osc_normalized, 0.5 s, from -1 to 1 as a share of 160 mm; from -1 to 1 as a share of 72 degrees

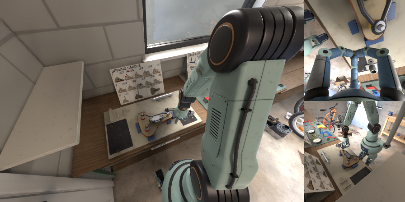R 306 -118 68, 0 0 -100, 63 -78 0, 8, tips 0 -12 132, 10 5 132, -10 6 133. Base. Head -22 51. Camera 43 182 709, 59 -23 -77, -37 -93 0

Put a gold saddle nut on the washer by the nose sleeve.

[0.101, 0.076, 0.091, -0.001, 0.000, 0.679, 1.00, 0.000, 0.000, 0.000, 0.000, 0.000, 0.000, 0.000, 0.000, 0.000, 0.000, 0.000, 0.000, 0.000, 0.000]
